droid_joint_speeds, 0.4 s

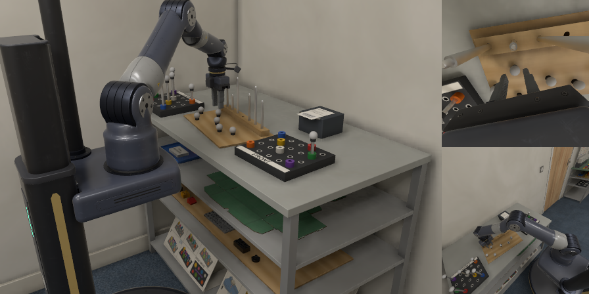R joints -35 63 48 0 69 36, 561 357 60, 0 -1 -100, 0 -100 1, 35. Torso joints 527. Base. Camera -286 -1011 556, 49 78 -39, 84 -54 -2

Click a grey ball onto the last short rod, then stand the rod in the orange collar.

[0.00, 0.08, 0.01, 0.00, -0.09, 0.00, 0.68, 0.000, 0.000, 0.000, 0.000]
